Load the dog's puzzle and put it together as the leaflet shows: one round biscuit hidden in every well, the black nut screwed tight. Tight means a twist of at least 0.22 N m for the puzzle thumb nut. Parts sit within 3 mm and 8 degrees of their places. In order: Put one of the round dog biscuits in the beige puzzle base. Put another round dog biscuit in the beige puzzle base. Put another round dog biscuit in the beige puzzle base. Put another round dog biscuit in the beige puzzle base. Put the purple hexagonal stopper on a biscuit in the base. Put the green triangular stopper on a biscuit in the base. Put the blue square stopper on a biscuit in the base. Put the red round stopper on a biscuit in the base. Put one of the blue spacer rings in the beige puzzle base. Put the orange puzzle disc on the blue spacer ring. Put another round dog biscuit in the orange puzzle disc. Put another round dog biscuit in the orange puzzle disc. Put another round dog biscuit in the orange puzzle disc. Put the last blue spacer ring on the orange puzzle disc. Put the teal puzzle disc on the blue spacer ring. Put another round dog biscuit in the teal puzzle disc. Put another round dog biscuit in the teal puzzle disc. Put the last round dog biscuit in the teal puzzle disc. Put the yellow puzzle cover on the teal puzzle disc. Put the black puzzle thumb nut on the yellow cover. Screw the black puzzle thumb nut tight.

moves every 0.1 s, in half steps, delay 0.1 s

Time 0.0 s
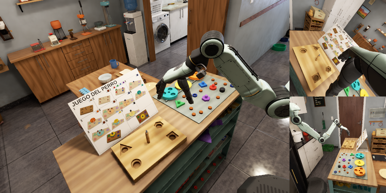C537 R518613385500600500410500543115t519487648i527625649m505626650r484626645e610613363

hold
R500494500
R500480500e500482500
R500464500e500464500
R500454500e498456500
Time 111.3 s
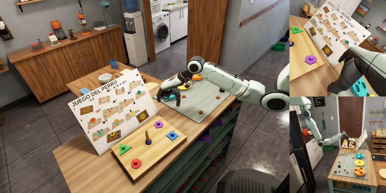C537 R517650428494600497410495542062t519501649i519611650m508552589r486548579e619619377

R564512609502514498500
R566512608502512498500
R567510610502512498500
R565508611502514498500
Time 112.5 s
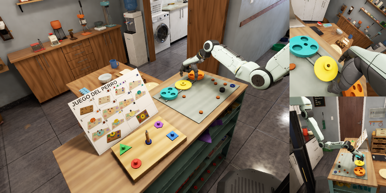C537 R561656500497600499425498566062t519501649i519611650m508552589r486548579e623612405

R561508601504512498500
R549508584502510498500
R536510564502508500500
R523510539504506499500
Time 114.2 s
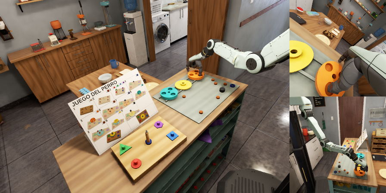C537 R576665526499600501436499576062t519501649i519611650m508552589r486548579e624602423

R500504500t500504500i500495500
Rt500504500i500495500
Rt500504500i500495499
Rt500504500i500501500
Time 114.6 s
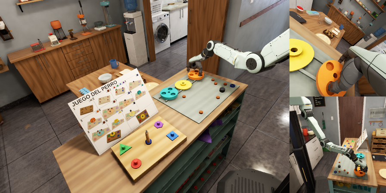C537 R576666525499600501436499577055t519504649i519605650m508552589r486548579e624602423

Rt500505500i500501500
hold
Rt500505500
Rt500505498
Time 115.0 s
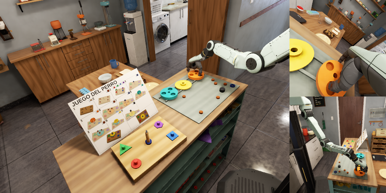C537 R576666525499600501436499576053t519507649i519605650m508552589r486548579e624602423

Rt500505497
Rt500506499i500496501
Rt501509502i501487501m500500498r500500498
Rt501516502i502480500m500500496r500500496
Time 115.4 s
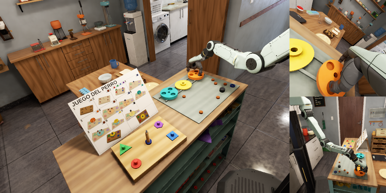C537 R576666525499600501436499576050t519510646i519606650m508552589r486548579e624602423

R500500498t501519500i502478498
R497488494m500500496r500500496
R492474487m500500496r500500497
R477464465i501481499m500500496r500500497
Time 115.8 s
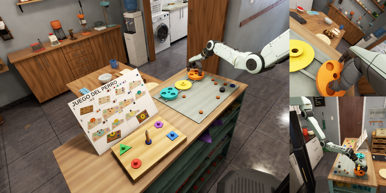C537 R576665525499600501436499576049t519510649i520603650m508552585r487548575e624602422

R462464436m500500496r500501497
R444470412
R432476398t501520499m500500496r500501497
R429480390500502500500
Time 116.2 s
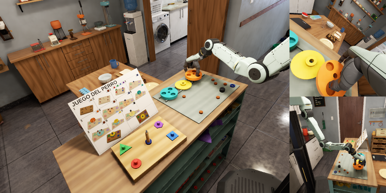C537 R568658513499600502436498577049t519510649i519603650m508552580r486549571e623608412

R429480388m500501497r500501498
R431480388
R431480390498500500500m500501499r500502499
R429482390
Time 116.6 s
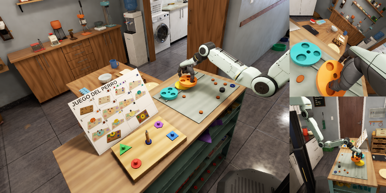C537 R551653486499600503437497577049t519510649i519603650m508553576r486551568e621615396

R427482388498502500500
R429482388
R429480390
R431482390
